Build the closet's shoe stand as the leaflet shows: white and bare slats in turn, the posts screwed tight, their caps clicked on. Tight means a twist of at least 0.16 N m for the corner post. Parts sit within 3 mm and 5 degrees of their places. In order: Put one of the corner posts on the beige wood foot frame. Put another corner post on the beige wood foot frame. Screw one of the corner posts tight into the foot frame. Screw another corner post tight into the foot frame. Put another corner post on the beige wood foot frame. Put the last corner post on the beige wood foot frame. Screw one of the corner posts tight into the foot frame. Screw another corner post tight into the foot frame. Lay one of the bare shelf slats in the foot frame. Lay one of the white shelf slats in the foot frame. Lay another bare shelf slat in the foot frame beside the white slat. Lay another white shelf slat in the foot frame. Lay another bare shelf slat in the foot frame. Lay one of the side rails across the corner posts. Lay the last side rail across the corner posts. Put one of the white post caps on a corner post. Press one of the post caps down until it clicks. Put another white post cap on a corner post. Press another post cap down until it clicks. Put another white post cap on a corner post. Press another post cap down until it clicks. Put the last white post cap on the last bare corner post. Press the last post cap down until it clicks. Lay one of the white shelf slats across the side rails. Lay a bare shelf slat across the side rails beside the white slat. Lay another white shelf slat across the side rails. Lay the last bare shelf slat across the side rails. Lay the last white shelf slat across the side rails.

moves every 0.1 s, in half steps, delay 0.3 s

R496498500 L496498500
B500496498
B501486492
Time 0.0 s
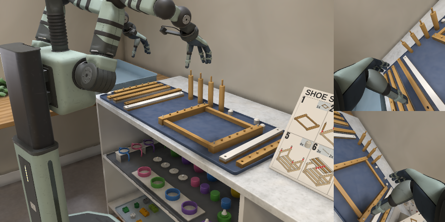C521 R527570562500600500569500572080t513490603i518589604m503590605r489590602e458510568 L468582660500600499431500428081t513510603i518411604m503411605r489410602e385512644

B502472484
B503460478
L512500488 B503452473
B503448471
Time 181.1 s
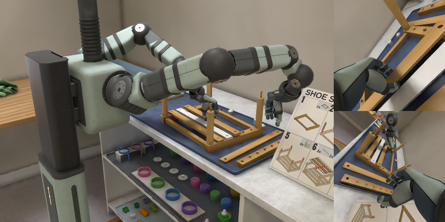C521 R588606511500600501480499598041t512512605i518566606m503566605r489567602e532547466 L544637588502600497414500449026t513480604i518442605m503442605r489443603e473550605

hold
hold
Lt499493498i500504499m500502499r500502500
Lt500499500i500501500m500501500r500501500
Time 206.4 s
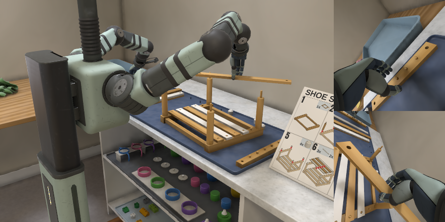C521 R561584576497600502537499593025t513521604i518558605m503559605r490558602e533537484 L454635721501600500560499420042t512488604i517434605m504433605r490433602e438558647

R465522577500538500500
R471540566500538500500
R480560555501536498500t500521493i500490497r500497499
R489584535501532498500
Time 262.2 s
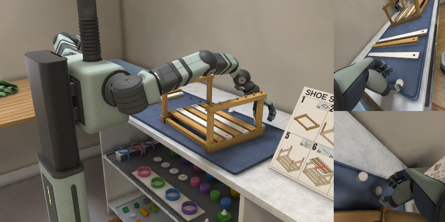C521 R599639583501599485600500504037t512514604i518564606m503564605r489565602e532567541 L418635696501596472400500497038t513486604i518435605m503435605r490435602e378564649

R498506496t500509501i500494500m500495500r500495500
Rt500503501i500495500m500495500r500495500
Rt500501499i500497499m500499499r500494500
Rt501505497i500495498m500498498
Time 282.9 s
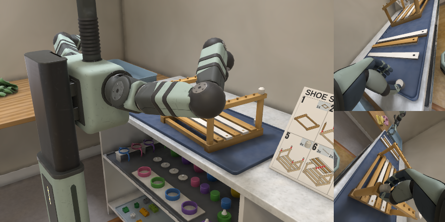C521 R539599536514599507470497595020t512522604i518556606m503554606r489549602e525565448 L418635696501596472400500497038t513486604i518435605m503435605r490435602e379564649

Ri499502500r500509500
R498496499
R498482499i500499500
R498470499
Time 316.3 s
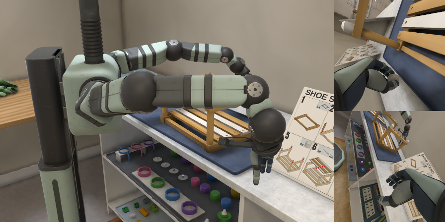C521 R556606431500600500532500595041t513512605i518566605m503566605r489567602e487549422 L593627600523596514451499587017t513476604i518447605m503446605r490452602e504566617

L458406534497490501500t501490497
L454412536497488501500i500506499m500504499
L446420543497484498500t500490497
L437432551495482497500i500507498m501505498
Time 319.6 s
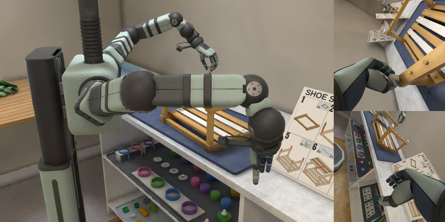C521 R556606431500600500532500595041t513512605i518566605m503566605r489567602e488549422 L548597638519597513423507563016t513475604i518447605m504446605r490452602e456560654

L500508500
L500508500
L497508501
L497508501
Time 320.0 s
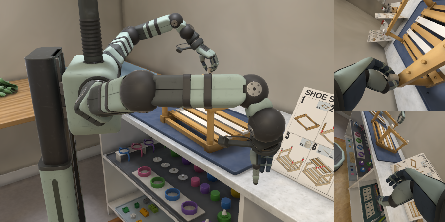C521 R556606431500600500532500595041t513512605i518566605m503566605r489567602e488549422 L548598637519597513423507563017t513475604i518447605m504446605r490452602e456560654

hold
hold
Li499505499
Lt501495499i500502499m500502499
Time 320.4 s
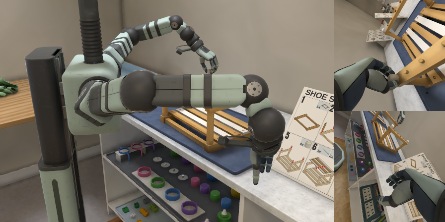C521 R556606431500600500532500595041t513512605i518566605m503566605r489567602e488549422 L548600638519597513423507563016t513476604i518447605m504446605r490452602e456561655

Lt500501500i501500500m500500501
Li500499500m500499500r500499500
Lt500501500
Li500499500m500499499r500498500
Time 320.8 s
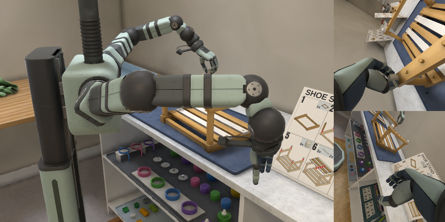C521 R556606431500600500532500595041t513512605i518566605m503566605r489567602e488549422 L548600638519597513423507563017t513476604i518447605m504445605r490452602e456561655

Lt500501500i500498500m500498500r500497500
Lt500505500i500494500m500495500r500494500
Lt500506500r500491500
Lt500503500r500491500
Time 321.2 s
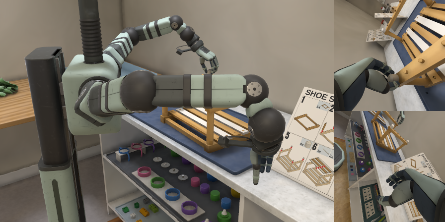C521 R556606431500600500532500595041t513512605i518566605m503566605r489567602e488549422 L548600638519597513423507563020t513477604i518445605m504444605r490451602e456561655

Lr500493500
L498490499
L498474499
L500468496
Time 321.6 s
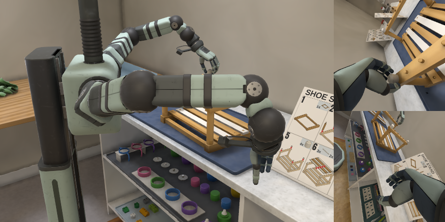C521 R556606431500600500532500595041t513512605i518566605m503566605r489567602e488549422 L548600638519597513423507563030t513482604i518440605m503440605r490441602e456561655

L508470491
L514482487
L518494485
L513500489
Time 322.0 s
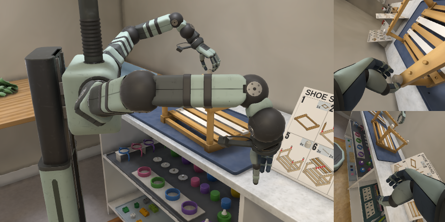C521 R556606431500600500532500595041t513512605i518566605m503566605r489567602e488549422 L549595637519597513423507563030t513482604i518440605m503439605r490439602e458558653

hold
hold
hold
hold
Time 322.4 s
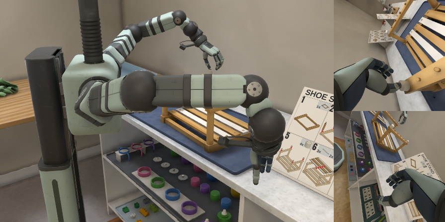C521 R556606431500600500532500595041t513512605i518566605m503566605r489567602e488549422 L552594634519597513423507563030t513482604i518440605m503439605r490439602e460556652

L498500499
L498504499
L497508501
L497508501
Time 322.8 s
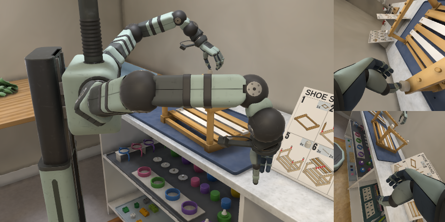C521 R556606431500600500532500595041t513512605i518566605m503566605r489567602e488549422 L552594634519597513423507563030t513482604i518440605m503439605r490439602e460557652

L497512501
L499516502
L499520502
L498524503
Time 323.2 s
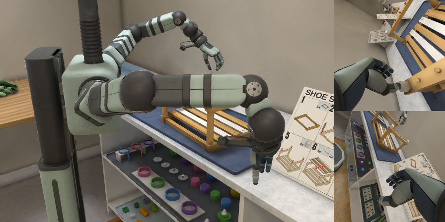C521 R556606431500600500532500595041t513512605i518566605m503566605r489567602e488549422 L552595634520597513423507563030t512482604i518440605m503439605r490439602e460557652

L500528504t502500501
L502530505
L502502505t504500501
Lt505499501
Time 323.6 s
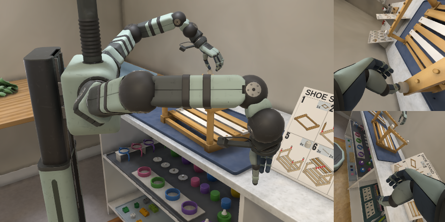C521 R555606430500600500532500595041t513512605i518566605m503566605r489567602e488549422 L552595633520597514423507563031t510483604i518440605m503439605r490439602e460557652

hold
hold
hold
hold
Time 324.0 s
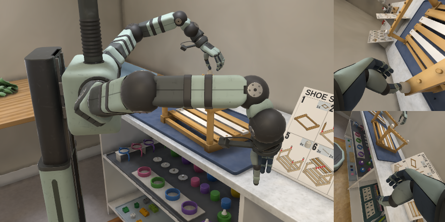C521 R556606431500600500532500595041t513512605i518566605m503566605r489567602e488549422 L552595634519597513423506563031t513483605i518440605m503439605r490439602e461556652

L496488503t501502500i500497500m500498500r500498500
L496470503t501507500i500494500m500494500r500494500
L497462501
L498464499t499504500
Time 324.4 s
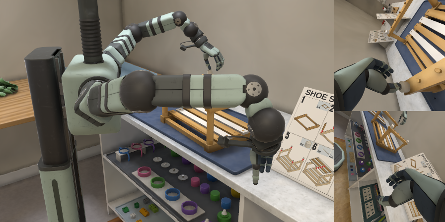C521 R556606431500600500532500595041t513512605i518566605m503566605r489567602e488549422 L552594634519597513423507563031t513482605i518439605m503439605r490438602e460556652

L497478498
hold
hold
hold
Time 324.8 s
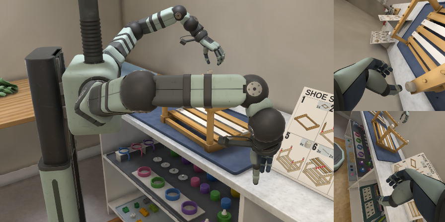C521 R556606431500600500532500595041t513512605i518566605m503566605r489567602e488549422 L552588634519597513423507563042t513488605i518434605m503434605r490433602e461553651

hold
hold
L497500501
hold
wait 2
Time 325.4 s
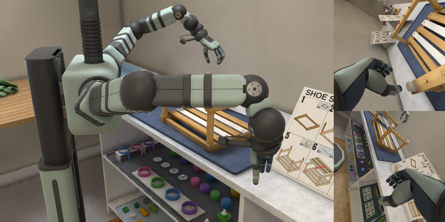C521 R556606431500600500532500595041t513512605i518566605m503566605r489567602e488549422 L552588634519597513423507563042t513488605i518434605m503433605r490433602e461553651

B500500504
B501499515
B501497530
L496500502 B502495544
B502494556
B503494565
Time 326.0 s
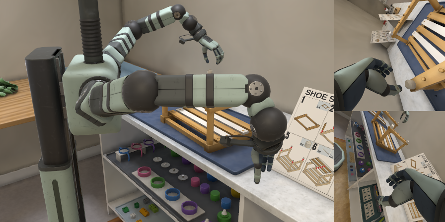C521 R559606434500600500529500596041t513512605i518566605m503566605r489567602e493549424 L549588638519597514421507561042t513488605i518434605m503433605r490433602e456553652

B503494569
B503494570
B502494567
B502494559
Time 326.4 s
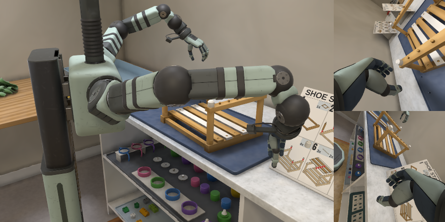C521 R575606457500600500512500599041t513512605i518566605m503566605r489567602e513549436 L529588655516597517411507546042t513488605i518434605m503433605r490433602e434553653

B502495548
B502496536
B501498520
hold
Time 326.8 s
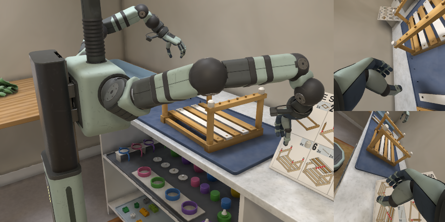C521 R588606485500600500493500600041t513512605i518566605m503566605r489567602e530549451 L504588671513597519404507528042t513488605i518434605m503433605r490433602e413553649

hold
hold
hold
hold
